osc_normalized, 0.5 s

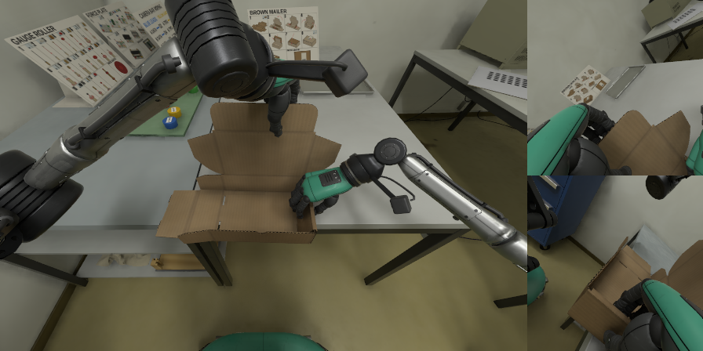R 443 -111 761, -1 13 -99, -8 99 13, 15, tips 15 35 123, 20 65 126, 4 64 124, -13 62 122, -28 62 109. L 509 -36 986, 26 -12 -96, -89 36 -29, 40, tips 15 -20 124, 21 -74 125, 4 -75 125, -12 -75 121, -28 -77 109. Base. Head 0 34. Camera 194 0 1187, 66 0 -75, 0 -100 0

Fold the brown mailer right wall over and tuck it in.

[0.001, -0.006, -0.006, 0.352, 0.038, -0.005, 0.99, 0.006, 0.027, -0.021, 0.000, -0.012, -0.008, 0.004, -0.008, -0.008, 0.000, 0.000, 0.000, 0.000, 0.000, 0.000, 0.000, 0.000, 0.000, 0.000, 0.000, 0.000, 0.18, 0.000, 0.000, 0.000, 0.000, 0.000, 0.000, 0.000, 0.000, 0.000, 0.000, 0.000, 0.000, 0.000, 0.000, 0.000, 0.000, 0.000, 0.000, 0.000, 0.000]
